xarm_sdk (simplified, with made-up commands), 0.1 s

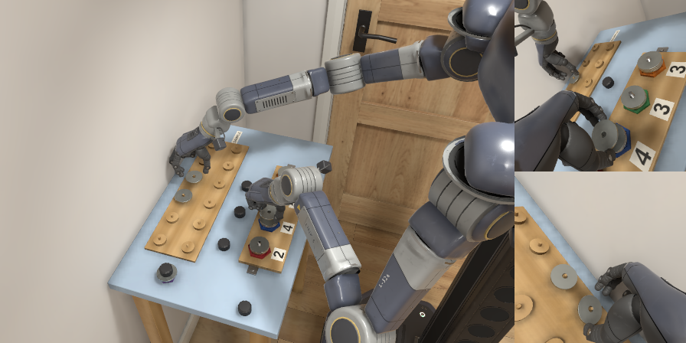R 690 -68 47, -1 0 -100, 94 35 -1, 51, tips 15 13 125, 24 80 125, 6 80 125, -10 40 66, -22 40 59. L 445 23 63, 0 0 -100, -83 55 0, 42, tips 15 -17 124, 24 -75 126, 6 -74 125, -11 -43 56, -22 -42 51. Base. Camera 257 710 935, 21 -67 -72, -95 -30 0
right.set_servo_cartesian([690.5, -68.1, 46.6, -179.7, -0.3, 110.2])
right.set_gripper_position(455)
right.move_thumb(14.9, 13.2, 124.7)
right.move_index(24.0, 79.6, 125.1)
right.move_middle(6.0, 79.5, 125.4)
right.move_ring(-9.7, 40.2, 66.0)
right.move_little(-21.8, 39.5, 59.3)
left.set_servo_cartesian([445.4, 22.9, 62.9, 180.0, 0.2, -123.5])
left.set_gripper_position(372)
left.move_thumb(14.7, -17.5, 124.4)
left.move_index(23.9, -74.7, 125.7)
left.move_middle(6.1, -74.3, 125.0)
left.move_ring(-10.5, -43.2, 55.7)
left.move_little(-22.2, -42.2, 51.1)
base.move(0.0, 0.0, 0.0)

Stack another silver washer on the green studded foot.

right.set_servo_cartesian([694.0, -69.0, 43.0, -180.2, 0.0, 110.0])
right.set_gripper_position(452)
right.move_thumb(15.0, 12.6, 124.7)
right.move_index(24.0, 79.0, 125.2)
right.move_middle(5.9, 79.6, 125.3)
right.move_ring(-9.7, 40.1, 66.0)
right.move_little(-21.6, 39.5, 59.4)
left.set_servo_cartesian([445.0, 22.7, 62.8, 180.1, 0.2, -123.5])
left.set_gripper_position(240)
left.move_thumb(15.8, -26.7, 122.5)
left.move_index(22.8, -70.5, 124.3)
left.move_middle(6.1, -70.3, 124.3)
left.move_ring(-10.8, -43.6, 55.4)
left.move_little(-21.8, -42.2, 51.2)
base.move(0.1, 0.0, 0.0)
